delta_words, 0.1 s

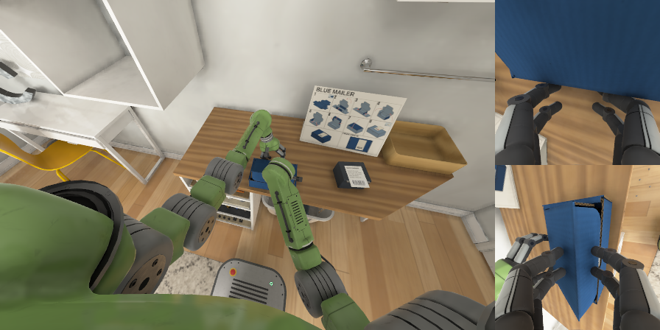R 108 621 396, 12 85 51, -20 53 -83, 41, tips 19 -28 146, 18 29 147, -18 29 147, -18 -28 146. L 123 680 535, 33 94 -8, -91 34 21, 50, tips 18 33 146, 18 -33 147, -18 -33 147, -18 33 147. Base. Camera 728, -3 81 59, 100 3 0

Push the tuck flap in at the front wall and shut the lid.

R down 8 near 1 tipaway 4 ccw 1 tipright 1 close 1t500500500i500499500m500498500r500500500 L right 0 tipaway 0 close 1t500499501i500500500m500500500r500500500 B500500500
